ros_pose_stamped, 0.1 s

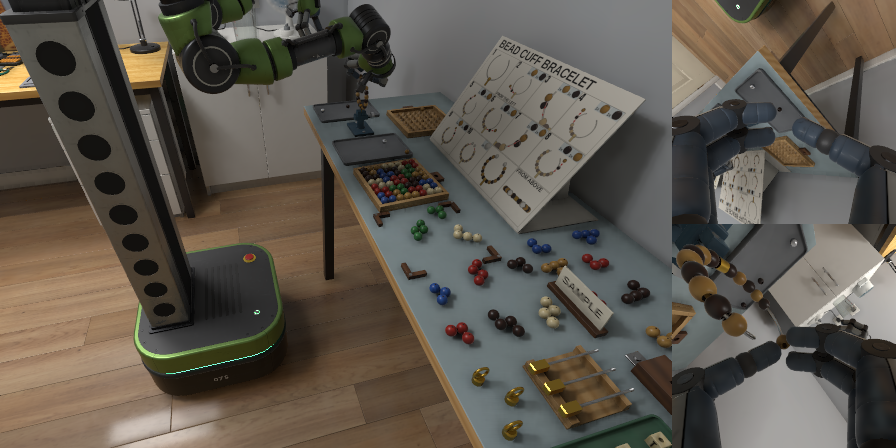R 538 33 953, -5 85 -52, -82 27 51, 3, tips 0 -11 129, 12 10 131, -12 8 131. L 474 343 961, 0 -50 -87, 71 61 -35, 13, tips 0 15 130, 12 -15 131, -12 -14 131. Base. Camera 190 -990 1308, 20 75 -63, 97 -26 0
right_pose: {position: {x: 0.5382, y: 0.0335, z: 0.9531}, orientation: {x: -0.413, y: 0.769, z: 0.443, w: 0.204}}
right_gripper: {position: 0.0031}
right_thumb: {thumb_x: 0.0000, thumb_y: -0.0109, thumb_z: 0.1293}
right_index: {index_x: 0.0115, index_y: 0.0103, index_z: 0.1313}
right_middle: {middle_x: -0.0115, middle_y: 0.0083, middle_z: 0.1308}
left_pose: {position: {x: 0.4738, y: 0.3428, z: 0.9612}, orientation: {x: 0.370, y: 0.892, z: -0.239, w: 0.098}}
left_gripper: {position: 0.0125}
left_thumb: {thumb_x: 0.0000, thumb_y: 0.0153, thumb_z: 0.1296}
left_index: {index_x: 0.0115, index_y: -0.0146, index_z: 0.1312}
left_middle: {middle_x: -0.0115, middle_y: -0.0140, middle_z: 0.1306}
base: {forward: 0.0000, left: 0.0000, turn_left: 0.000}

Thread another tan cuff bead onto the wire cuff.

right_pose: {position: {x: 0.5381, y: 0.0380, z: 0.9493}, orientation: {x: -0.413, y: 0.770, z: 0.443, w: 0.204}}
right_gripper: {position: 0.0019}
right_thumb: {thumb_x: 0.0000, thumb_y: -0.0098, thumb_z: 0.1291}
right_index: {index_x: 0.0115, index_y: 0.0087, index_z: 0.1311}
right_middle: {middle_x: -0.0115, middle_y: 0.0084, middle_z: 0.1307}
left_pose: {position: {x: 0.4737, y: 0.3429, z: 0.9612}, orientation: {x: 0.370, y: 0.892, z: -0.239, w: 0.098}}
left_gripper: {position: 0.0122}
left_thumb: {thumb_x: 0.0000, thumb_y: 0.0154, thumb_z: 0.1296}
left_index: {index_x: 0.0115, index_y: -0.0149, index_z: 0.1312}
left_middle: {middle_x: -0.0115, middle_y: -0.0137, middle_z: 0.1309}
base: {forward: 0.0001, left: 0.0000, turn_left: 0.000}
